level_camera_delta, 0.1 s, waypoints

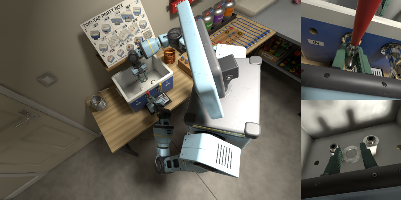R -191 875 650, 21 92 -33, 84 0 55, 40. L -153 916 501, -50 37 78, 84 -1 54, 23. Base. Camera 1079, -14 87 46, 99 16 0

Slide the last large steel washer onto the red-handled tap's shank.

R487512492500500500461 L500500500500500500477 B500500500
